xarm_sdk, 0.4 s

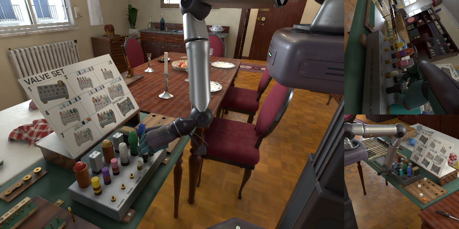R 471 89 101, 58 -3 -81, 46 84 30, 11, tips 15 28 124, 15 65 125, 7 43 73, -10 40 65, -22 39 59. Base. Camera 183 541 558, 34 -81 -49, -92 -40 2
arm.set_servo_cartesian([471.2, 89.3, 100.8, 159.7, 29.9, 140.8])
arm.set_gripper_position(100)
arm.move_thumb(14.7, 27.7, 123.9)
arm.move_index(15.2, 64.5, 125.2)
arm.move_middle(6.7, 43.4, 73.3)
arm.move_ring(-9.7, 40.3, 65.2)
arm.move_little(-21.6, 39.3, 58.9)
base.move(0.0, 0.0, 0.0)

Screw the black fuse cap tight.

arm.set_servo_cartesian([471.1, 90.0, 100.0, 159.7, 30.0, 90.5])
arm.set_gripper_position(0)
arm.move_thumb(16.4, 40.7, 120.1)
arm.move_index(17.0, 52.3, 121.4)
arm.move_middle(6.8, 43.5, 68.1)
arm.move_ring(-9.7, 40.3, 60.0)
arm.move_little(-20.5, 39.5, 54.8)
